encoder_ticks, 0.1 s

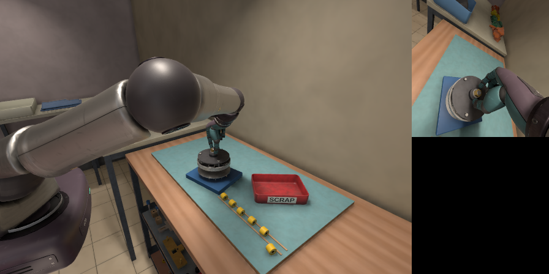R joints 33 67 71 84 -33 50 -56, 568 180 143, 0 0 -100, 8 100 0, 17, tips 15 24 124, 15 70 125, 7 43 73, -10 40 65, -22 40 57. Torso joints 645. Base. Camera 273 -457 502, 35 84 -41, 92 -40 -3
2419,2806,2861,3009,1672,2614,1416,17,15,24,124,15,70,125,7,43,73,-10,40,65,-22,40,57,645,0,0,2048

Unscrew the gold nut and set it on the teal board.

2415,2807,2860,3005,1672,2615,1417,17,15,25,124,15,70,125,6,43,74,-10,40,66,-21,40,59,645,0,0,2048
